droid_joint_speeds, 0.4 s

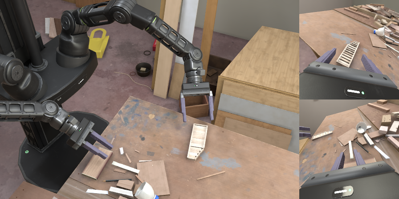R joints 79 50 72 142 26 -39 90, 549 -187 66, 81 21 -55, 24 -97 -2, 36. L joints -8 57 -35 71 83 55 65, 751 145 70, 53 -65 -55, -78 -63 -1, 97. Torso joints 498. Camera 1187 -733 1197, -42 55 -72, 81 58 -3

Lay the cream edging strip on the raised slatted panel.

[-0.14, 0.10, -0.10, -0.03, -0.07, -0.20, 0.05, 0.68, 0.03, 0.13, -0.01, -0.20, -0.07, 0.06, 0.14, 0.12, 0.001]
